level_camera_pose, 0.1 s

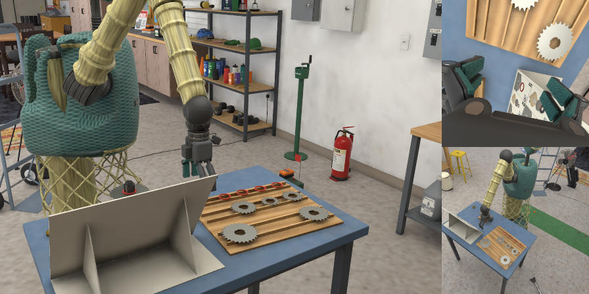R -64 553 1173, -1 100 0, 46 1 -89, 112. Base. Camera 716, 0 35 94, 100 -1 0
R484638543499600500546501411112 B500500500

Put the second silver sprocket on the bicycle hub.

R497646538501600500547499411112
